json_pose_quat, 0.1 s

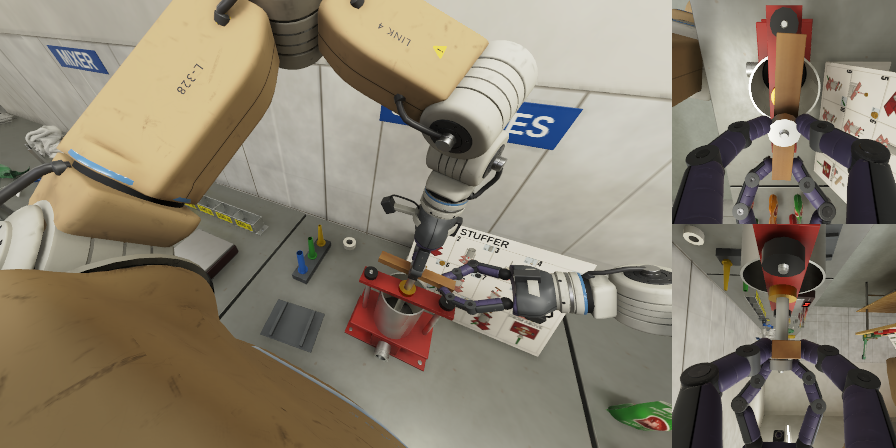R 387 33 341, -22 84 -50, -97 -25 1, 15, tips 0 -16 145, 0 16 146. L 371 100 364, 0 0 -100, 96 29 0, 18, tips 0 17 145, 0 -17 146. Base. Head 40 45. Camera 79 53 730, 53 46 -71, 65 -76 0
{"right": {"position": [0.387, 0.033, 0.341], "rotation": [0.302, -0.685, 0.531, 0.397], "gripper": 0.015, "thumb": [0.000, -0.016, 0.145], "index": [0.000, 0.016, 0.146]}, "left": {"position": [0.371, 0.100, 0.364], "rotation": [0.002, -0.596, -0.803, -0.001], "gripper": 0.018, "thumb": [0.000, 0.017, 0.145], "index": [0.000, -0.017, 0.146]}, "base": [0.000, 0.000, 0.000], "head": [0.706, 0.787]}

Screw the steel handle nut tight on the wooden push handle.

{"right": {"position": [0.387, 0.033, 0.342], "gripper": 0.000, "thumb": [0.000, 0.007, 0.133], "index": [0.000, -0.017, 0.128]}, "left": {"position": [0.371, 0.099, 0.364], "rotation": [0.000, -0.595, -0.804, -0.001], "gripper": 0.020, "thumb": [0.000, 0.019, 0.145], "index": [0.000, -0.019, 0.146]}, "head": [0.706, 0.788]}
